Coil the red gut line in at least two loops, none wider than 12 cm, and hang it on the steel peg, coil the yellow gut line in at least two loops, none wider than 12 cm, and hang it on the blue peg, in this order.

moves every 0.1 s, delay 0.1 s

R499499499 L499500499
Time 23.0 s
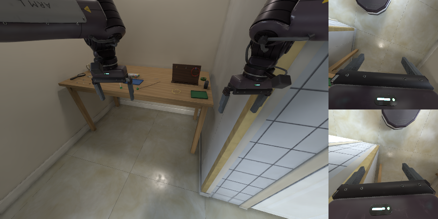C538 R570565327500600500400500499110e597497256 L455563347500600500400500500110e431497274

B502504500
B509513500
L498500499 B517525500
B524536500
B529544500
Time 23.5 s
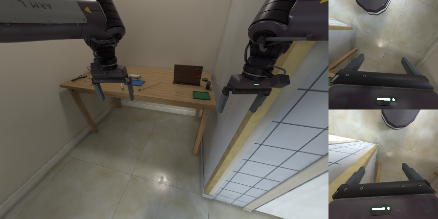C538 R569565328499600501400499499110e594497258 L455563348499600500400499500110e430497275

B532548500
B531547500
B528542500
B522534500
B515523500
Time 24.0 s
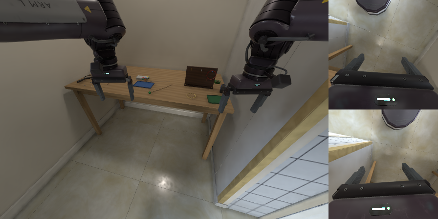C538 R570564327500600500400500499110e600497254 L455563347500600500400500500110e434497272

R503500497 B507511500
B503503500
B505501498
B510503496
B516507495
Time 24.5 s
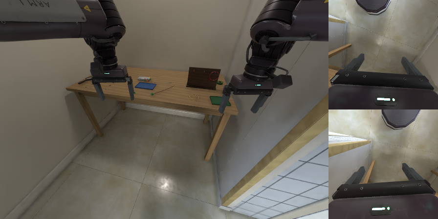C538 R570564327499600501400499499110e596497257 L455562347500600500400500500110e431497274

B521510495
B525512493
B529513491
B532515490
B536516489
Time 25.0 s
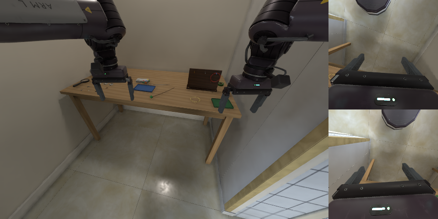C538 R570565327500600500400500499110e597497257 L455563347500600500400500500110e432497274

B539518488
B543519487
B546520486
B548521486
B549522485
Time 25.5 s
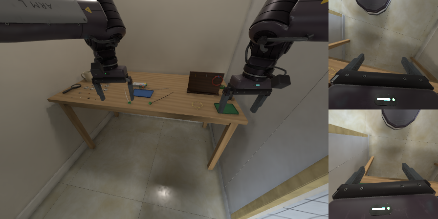C538 R570565327500600500400500499110e597497257 L455563347500600500400500500110e432497274

B551523485
B552524484
B553524484
B553523484
B553523484
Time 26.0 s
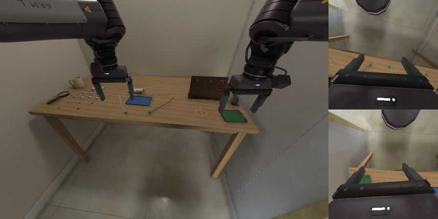C538 R570565327500600500400500499110e598497254 L455563347500600500400500500110e433497271

B552523484
B551522485
B550522485
B547521486
B545520486
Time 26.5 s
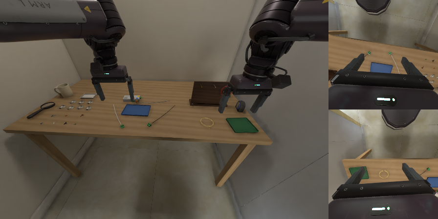C538 R570565327500600500400500499110e597497256 L455563347500600500400500500110e431497274

B542519487
B539518488
B535516489
B532514490
B528513492
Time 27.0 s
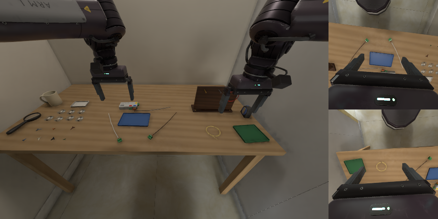C538 R570565327500600500400500499110e598497254 L455563347500600500400500500110e432496271

B524511493
B519509494
B515507496
B510504497
B505502498
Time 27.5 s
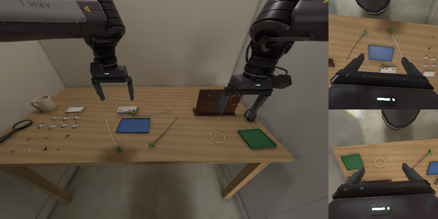C538 R570565327500600500400500499110e597497255 L455563347500600500400500500110e432496273

hold
hold
hold
hold
hold
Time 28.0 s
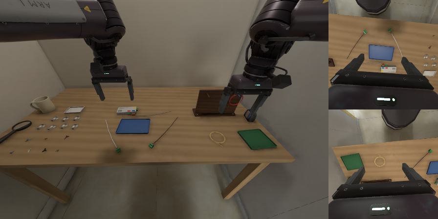C538 R570564327500600500400500499110e597497256 L455563347500600500400500500110e431497274

R502501502502500500491
R506503506505500500482e505502497
R512506511509500500500
R518508517512500500473
R522511522515500501500
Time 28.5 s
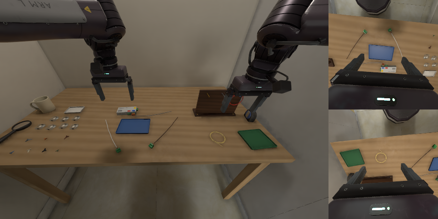C538 R573566330500600508400500499103e600498254 L455563347500600500400500500110e432497274

R524513526518500501486
R525513527519500500500
R526512526519500500491
R526511526519500500500
R526511527519500500491
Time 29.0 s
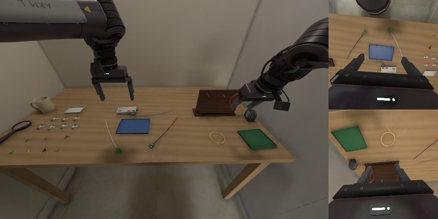C538 R586573344499592538400499499065e615510248 L455563347500600500400500500110e431497274

R525512527519500500500
R525511526519500500491
R526510525519500500500
R526510525519500500491
R526511526519500500500
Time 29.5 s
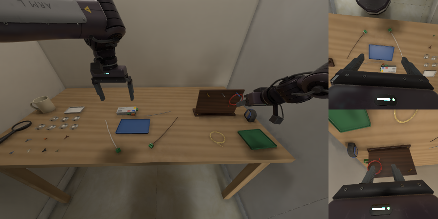C538 R601580359499574568400499499047e627528242 L455563347500600500400500500110e431497274

R526510526519500500491
R526510525519500500500
R526510524518500500500
R524509520517500500500
R520506517515500500500
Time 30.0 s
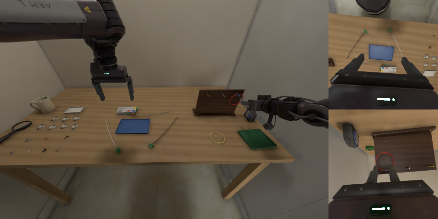C538 R615587374498547588400499499029e632547238 L455563347500600500400500500110e431497274

R514504511511500500500
R507501506507500499500
R503499502
hold
hold
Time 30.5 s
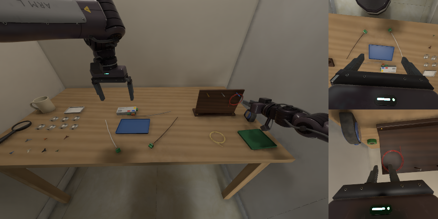C538 R622589380499531595400500499029e631547241 L455563347500600500400500500110e431497274

hold
hold
hold
R498498497
R498497496
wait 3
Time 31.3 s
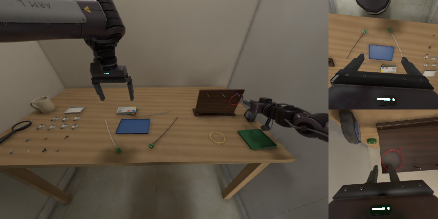C538 R622589380499531595400500499029e632548240 L455563347500600500400500500110e431497274

R500500502
R500501506
R500502511
R500504516
R500505519
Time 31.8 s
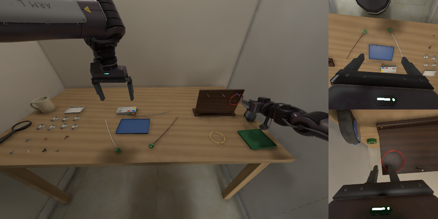C538 R622590382499531595400500499029e630543245 L455563347500600500400500500110e431497274

R499504518
R499503514501500500500
R499502509501500500470
R499500505
R499499502
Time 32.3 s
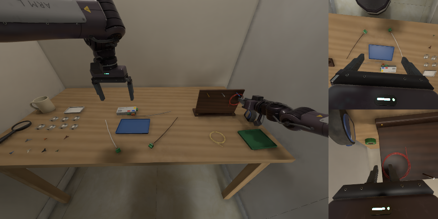C538 R623593391499531595400500499029e626538256 L455563347500600500400500500110e431497274

hold
hold
hold
hold
hold
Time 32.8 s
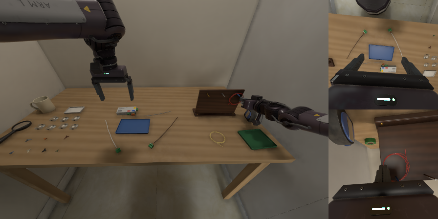C538 R623593393499531595400500499000e625538258 L455563347500600500400500500110e431497274

hold
R499496499
R499493497
R499491492
R500490487
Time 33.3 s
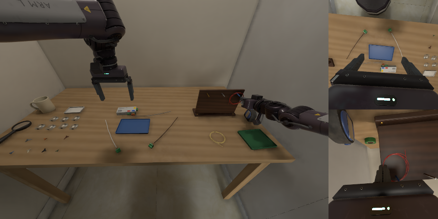C538 R623592393499531595400500499000e625538257 L455563347500600500400500500110e431497274

R499491480
R496493476
R488495478
R479497484
R471498491
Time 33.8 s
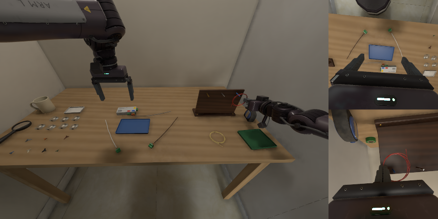C538 R620588383499530595400500499000e630542245 L455563347500600500400500500110e431497274

R466499496
R465499498
R469499498
R477499498
R485498499
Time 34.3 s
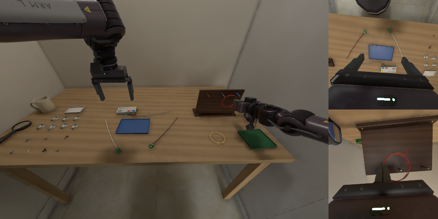C538 R604589381499531595400500499000e629540247 L455563347500600500400500500110e431497274

R492499499
hold
R500499498
hold
hold
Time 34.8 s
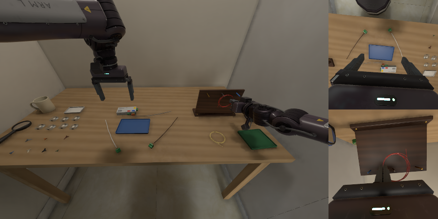C538 R600589381499531595400500499000e628539249 L455563347500600500400500500110e431497274

R499498501
R499498505
R499499510
R498500513
R498500516
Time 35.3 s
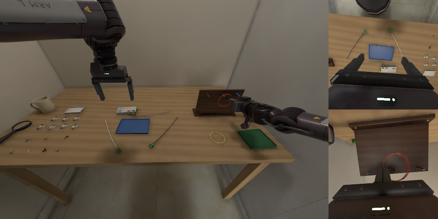C538 R600589384499531595400500499000e627537252 L455563347500600500400500500110e431497274

R498500517
R497502514
R498505509
R499506504
R499506500500500500524
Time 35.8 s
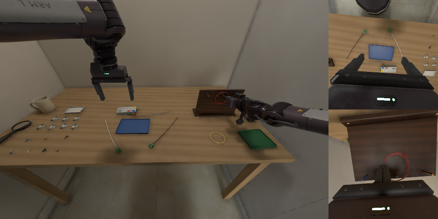C538 R599590392499531595400500499000e623534261 L455563347500600500400500500110e431497274

R499505499
R499503499
hold
hold
hold
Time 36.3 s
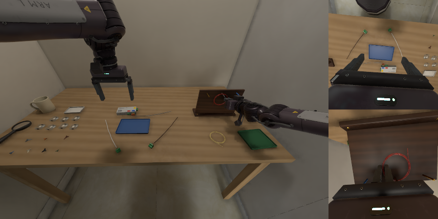C538 R599593393499531595400500499015e622534262 L455563347500600500400500500110e431497274

hold
hold
hold
R500497495
R500496491
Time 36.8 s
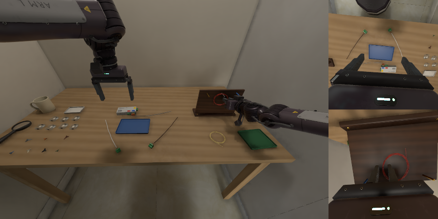C538 R599593393499531595400500499024e622534262 L455563347500600500400500500110e431497274

R499496485498500499500
R498497480496500499500e505497487
R496500477493500500500
R495505475489500500503
R493510476485500500500
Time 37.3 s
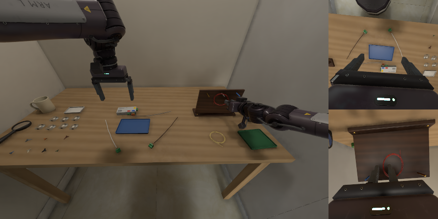C538 R599593385499537593400500499024e625534255 L455563347500600500400500500110e431497274

R492513477482500499500
R492514478481500499500
R492514477481500499500
R492513476481500499500
R492513476482500499500
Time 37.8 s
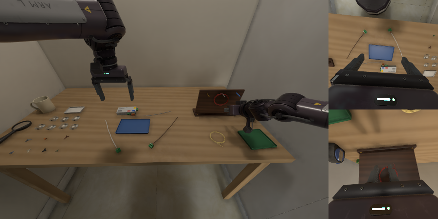C538 R595599374499561579400500498027e624529253 L455563347500600500400500500110e431497274

R491513476482500500500
R491513476481500500500
R492513476481500499503
R492512476481500499500
R492512476481500499500
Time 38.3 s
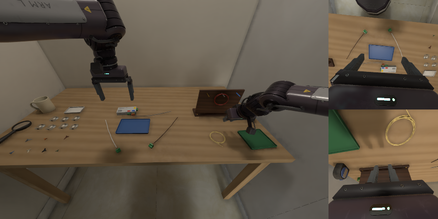C538 R590608359499587550400500498027e618521259 L455563347500600500400500500110e431497274

R493513477481500499500
R493516479482500500500
R494517483482500500500
R497518487483500499500
R498518492486500499500e483511527
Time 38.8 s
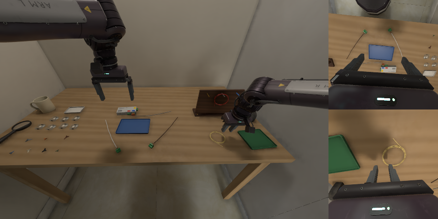C538 R587616348500599517400500498030e608517270 L455563347500600500400500500110e431497274

R499514495490500500500e489512521
R499509496494500500500
hold
hold
R500499499
